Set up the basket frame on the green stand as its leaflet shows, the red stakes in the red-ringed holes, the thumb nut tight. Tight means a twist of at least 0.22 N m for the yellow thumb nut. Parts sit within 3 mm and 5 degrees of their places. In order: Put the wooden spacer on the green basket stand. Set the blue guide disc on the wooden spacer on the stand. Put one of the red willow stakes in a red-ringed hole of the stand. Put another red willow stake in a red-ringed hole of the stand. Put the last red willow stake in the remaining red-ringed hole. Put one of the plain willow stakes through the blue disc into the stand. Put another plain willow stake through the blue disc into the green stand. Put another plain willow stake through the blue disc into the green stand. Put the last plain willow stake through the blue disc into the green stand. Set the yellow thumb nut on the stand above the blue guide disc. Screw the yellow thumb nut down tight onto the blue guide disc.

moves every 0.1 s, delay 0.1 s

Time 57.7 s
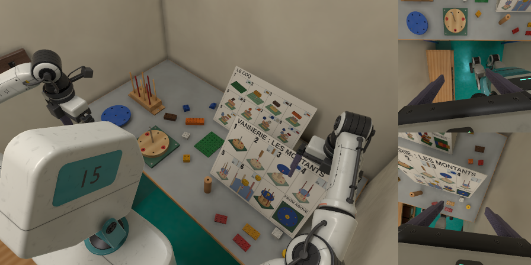C550 R582677347500600500582500443128e550630282 L408661380500600500582500443128e342618352

hold
B500500503
B500500511
B500500521
R499500501 B500500532
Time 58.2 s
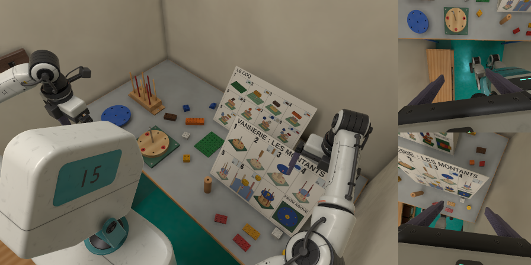C550 R581677350500600500584500445128e550630283 L406661379500600500584500445128e341618351

L499500500 B500500541
B500500550
R500500501 B500500558
B500500565
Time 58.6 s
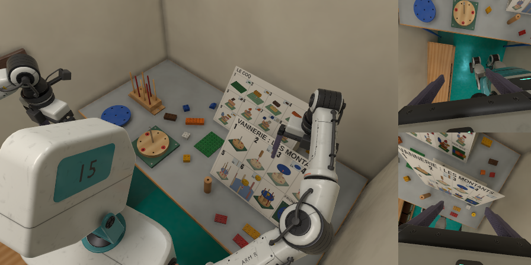C550 R572677369500600500590500457128e550630297 L394661375500600500590500457128e335618339

R499500501 B500500571
B500500575
L499500499 B500500577
B500500578
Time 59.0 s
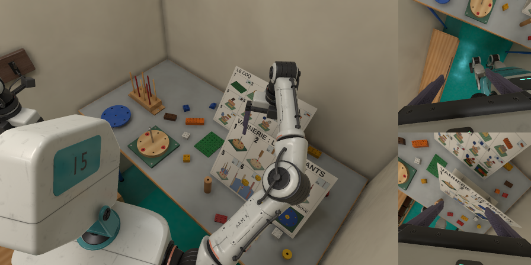C550 R550677398500600500597500478128e545630323 L376661364501600500597500478128e326618317

B500500578
B500500577
B500500574
B500500569
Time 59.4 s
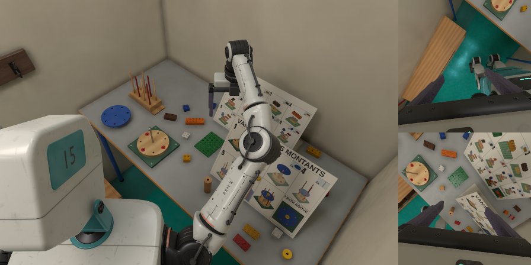C550 R525677420500600500600500498128e534630348 L362661350501600500600500499128e323618291

B500500562
B500500555
R501500500 L501500501 B500500548
B500500539
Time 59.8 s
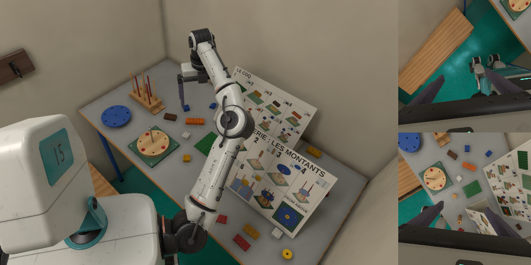C550 R496677437500600500598500519128e521630367 L351661334500600501598500520128e325618270

R501500500 B500500529
B500500518
R501500500
R502500500 L500500501 B507500501
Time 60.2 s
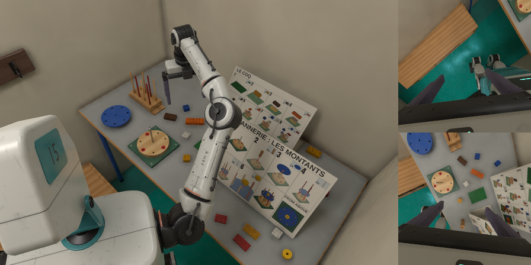C550 R484677441500600500596500527128e514630375 L348661328500600501596500527128e327618260

B520500500
R499501502 B536500500
B548500500
B555500500
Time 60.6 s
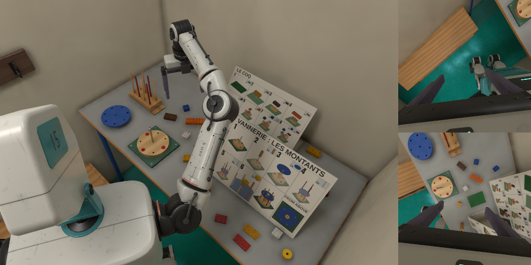C550 R483677448500600500596500527128e512630382 L346661335500600501596500527128e325618268

B557500500
B555500500
B548500501
B537500501
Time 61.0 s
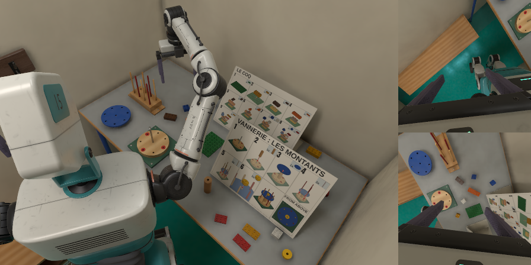C550 R475677475500600500596500527128e505630406 L338661362500600500596500527128e318618291

B523500500
B509500499
B501500493
B499500482
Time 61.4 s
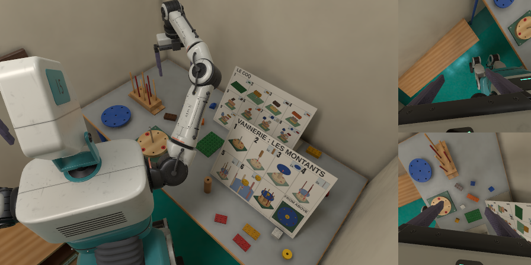C550 R473678483500600500596500527128e502630417 L336661371500600500596500527128e315618302

B501500470
R502501500 B504500459
L501500501 B505500448
R501500500 B505500440
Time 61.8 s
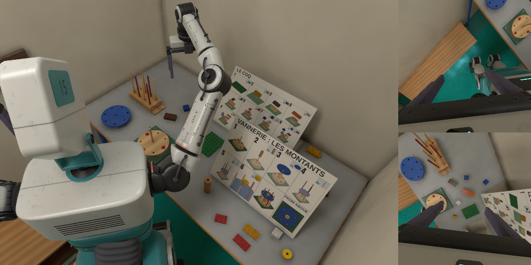C550 R489677477500600500599500517128e509630410 L340661380500600500599500517128e313618312

B505500433
B506500428
L500500501 B506499425
R501500500 B506499423
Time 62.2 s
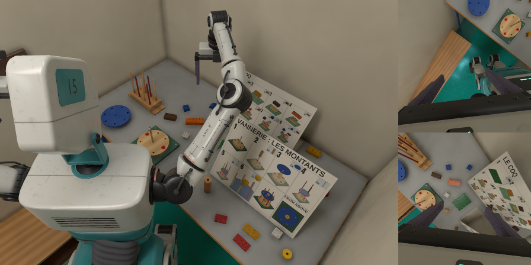C550 R517677463500600500600500496128e523630393 L352661398500600500600500496128e311618336

R501500499 B506500423
B506500426
B505500431
B505499437
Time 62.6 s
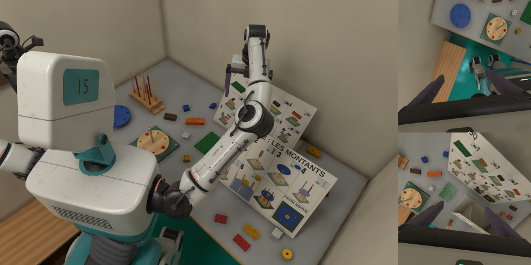C550 R544677440500600500596500473128e534630370 L368661415500600500596500473128e315618364

R500500500 L500500499 B504499445
B503500454
R499500501 B503500464
B502500476
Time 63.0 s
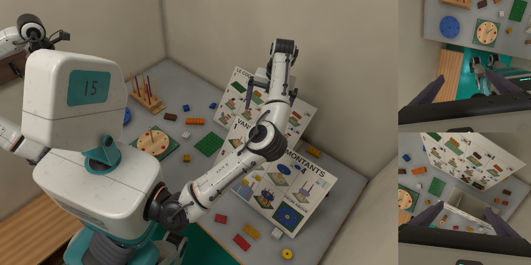C550 R560677420500600500591500458128e539630352 L382661424500600500591500458128e322618384

L499500500 B501500488
R499500501
hold
hold
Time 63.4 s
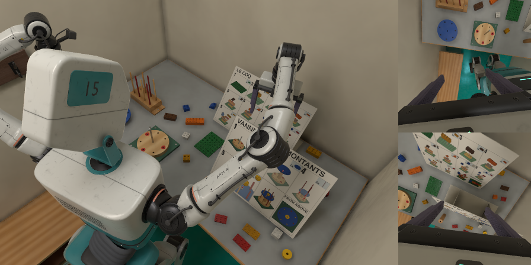C550 R562677416500600500589500455128e539630348 L385661425500600500589500455128e324618389

hold
hold
hold
R493505496500500500460
R484510491500501500460e510505483
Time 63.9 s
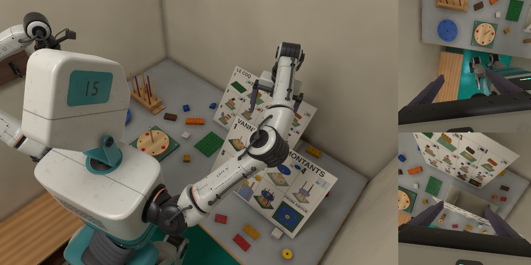C550 R562678416500600500589500455128e539630348 L385661425500600500590500455128e324618389

R471515482499502501460
R458520475498504501500
R448524470498506502500
R444525468497507503500
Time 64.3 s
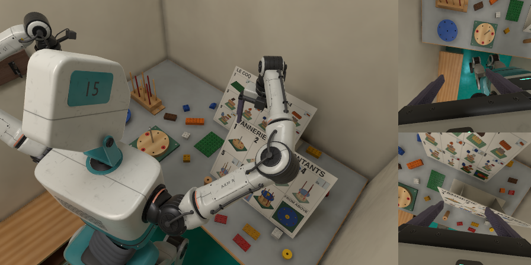C550 R547685408500600499587499451128e543631337 L385661425500600500590500455128e324618389

R444526467496508504460e509509480
R444528468496509504460e509510485
R446533468496509504474e510515491
R449537470496508504500
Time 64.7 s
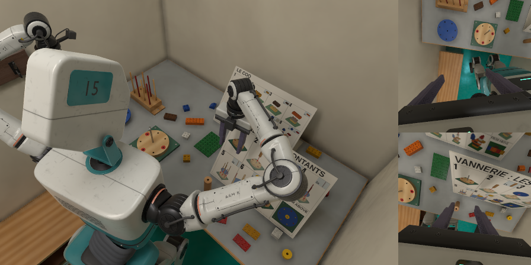C550 R523697394497600494581499441055e547635327 L385661425500600500590500455128e324618389

R460544476497507503500
R472547483498505503500
R484539490
R494526495
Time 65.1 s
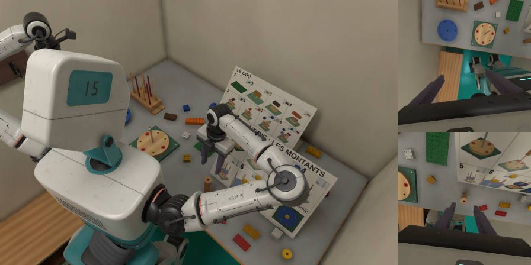C550 R507716385493599491575499434056e550640326 L385661425500600500590500455128e324618389

R498512498
R500503500
hold
hold
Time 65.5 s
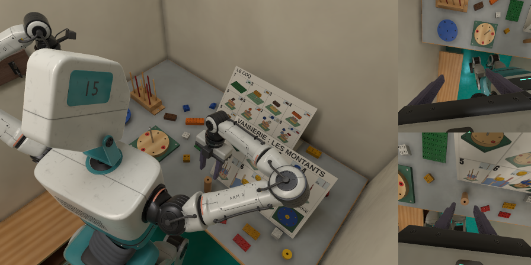C550 R507721384492599491575500434056e552643327 L385661425500600500590500455128e324618389

R500501500 L500501500
R500506500e501507501 L500505500e500506500
R500513500e500515501 L500513500e500514500
R500519500e500520500 L500520500e500520500
R500520500e500521500 L500521500e500521500
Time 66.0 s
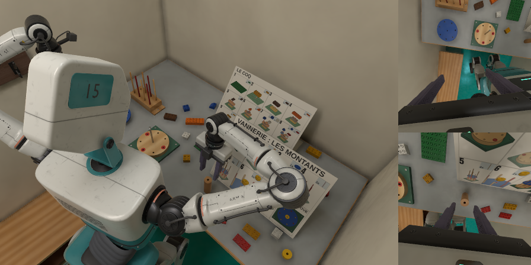C550 R507724384492599491575500434056e552646327 L385664425500600500590500455128e323621389

R500517500e500518500 L500517500e501518500
R500510500e500510500 L500509500e501510500
hold
hold
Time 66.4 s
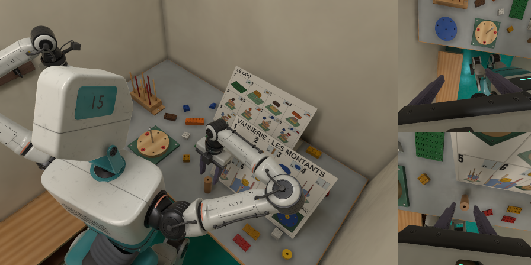C550 R507731384492599491575500434056e552653327 L385671425500600500590500455128e324628389

R499506499
R498513498
R498520497500501500500e504511504
R499523497e506516505
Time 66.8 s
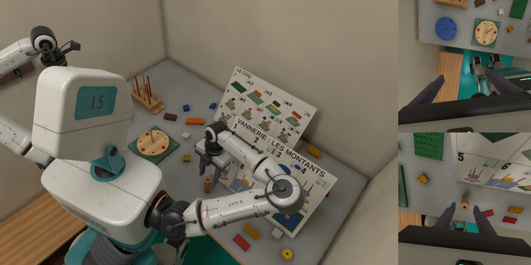C550 R506734384492599491575500434056e552654328 L385671425500600500590500455128e324628389

R499521499500500500500e505513505
R499516499
R499509499
hold
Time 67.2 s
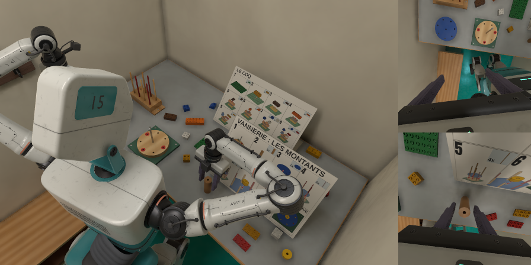C550 R506742383492599491575500434056e554659330 L385671425500600500590500455128e324628389

hold
R500499500500500500469
hold
R500500500
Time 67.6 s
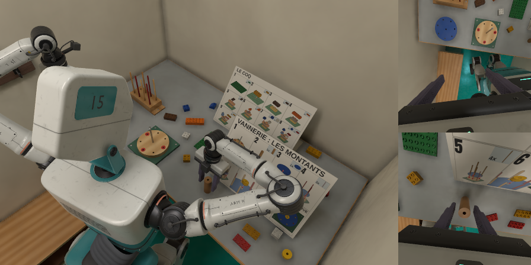C550 R505743383492599491575500434056e554659330 L385671425500600500590500455128e324628389

hold
hold
hold
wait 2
R500492500 L501505502498501497460
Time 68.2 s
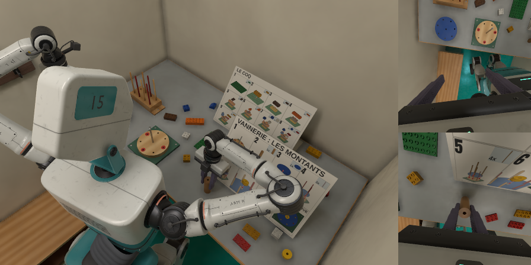C550 R505743383492599491575500434030e554659330 L385671425500600500590500455128e324628389

R500482500 L503511503496502493460
R498469503 L507515502492504485460
R493460506500501500500 L512514500488506478500
R480458516500504500500e486474517 L514512499484506474460
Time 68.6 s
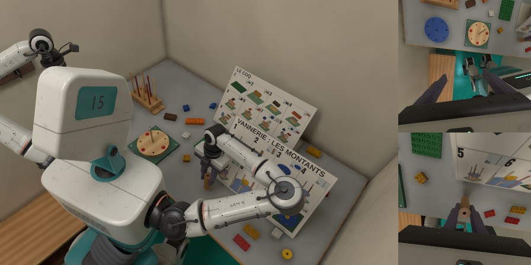C550 R505733384492599492575500433030e553657328 L387675426517598491586481452101e318634393

R467462527499507500500e477465534 L514510498483505473460
R458467535499508500500e471466543 L514509498483504473460
R456472536500508500500e470473542 L512508498483504475465e484563525
R466480528501507501500e476482530 L509506499487502481500e491553518
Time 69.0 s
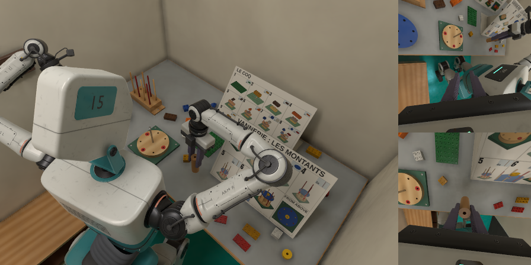C550 R490717396492599491567499426030e544644341 L393680425551578465566438457020e307657405

R478488519501505501500e484489518 L505504499491500487500e498556522
R484491515501504501500e487493514 L505503498493501491500e509567533
R484492515500503500500e487494514 L505503500494501492500e518566533
R484491515500503500500e486494514 L504504501493500491500e516554519
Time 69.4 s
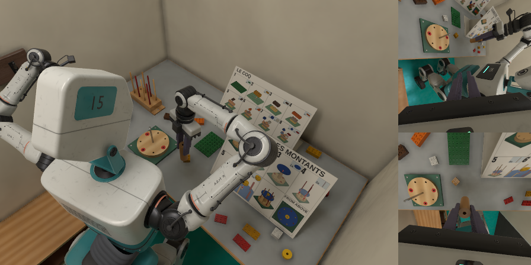C550 R480711405491599492562500421030e535638352 L396682424564561454551421466015e307684417

R478488520501505500500e480492518 L504506501491500487500e514553506
R467482531501508500500e468489527 L505509503487498481500e516565494
R458479539500509500500e458490533 L504512507484496476500e521576482
R454479542500510501500e453493534 L502516509484494475500e526577471
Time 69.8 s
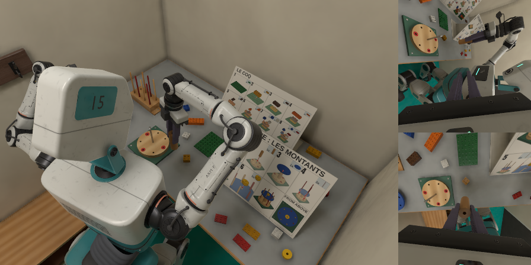C550 R468705416491599493554499416030e525634361 L398685426577535447530407482015e314711421

R455480542501510501500e451498532 L501520512486490475500e529571460
R456482543501510500500e452508534 L498525517488486476500e530562449
R461490540501510500500e457515532 L493531522490481479500
R470504532501508500500 L489537527494476483500
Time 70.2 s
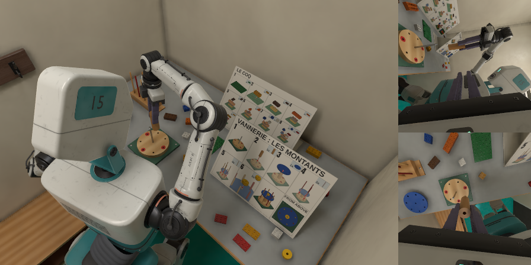C550 R451697432489599494543499410030e504634377 L398693431590498456498400502015e326742403

R482513520501505500500 L485543530498472489500
R493517510 L481547533500470495500e533522454
R499515503501501501500 L478549534500469501500
R501508500 L476549535499469505500
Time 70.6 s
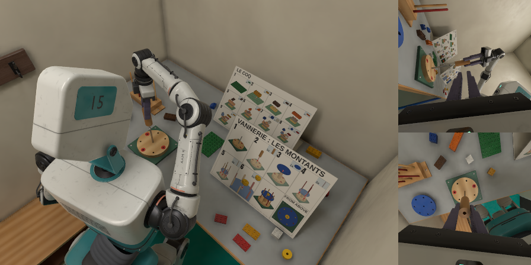C550 R442702442489599495535499406030e493640385 L390714446598478502478402501015e340756379

L474548534498469509500
L473549533497469512500
L473547531495472512500
L475543528494476511500
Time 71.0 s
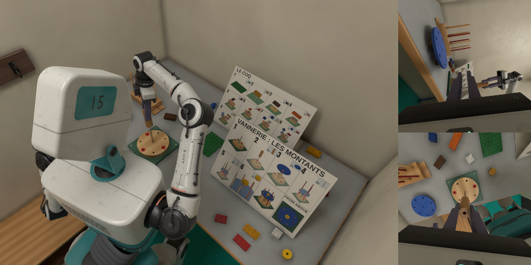C550 R442703442488599495535500406030e495640385 L379735461588492547492400497015e350759365

L480536522495482509500
L487525514496490506500
L494515508497495503500
L498506503499498501500
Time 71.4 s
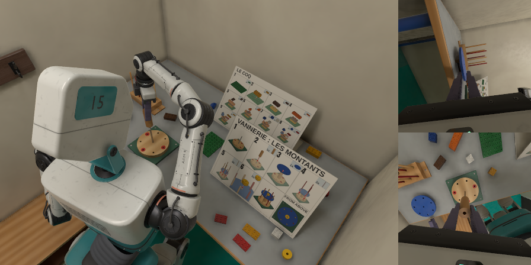C550 R442703442488599495535500406030e495640385 L371748469576504564503400503015e354759360

hold
L500500500
hold
R500502500
R499506500
R499510500
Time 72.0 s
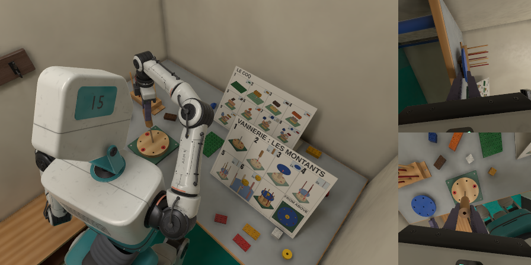C550 R442703442488599495535500406030e495640385 L371750469575505566504400504015e355759360

R500510500
R500510500
R500512500
R500518500
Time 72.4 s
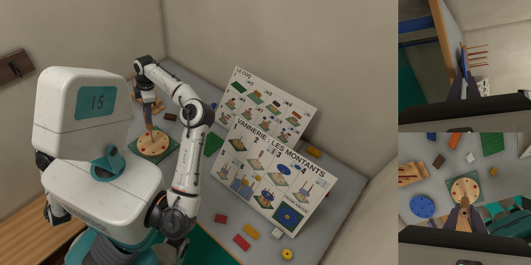C550 R442708442488599495535500406030e496641386 L371750469575505566504400504015e355759360

R500527500e503506503
R500535500e503508505
R500540499e504512507
R500538500e503512507
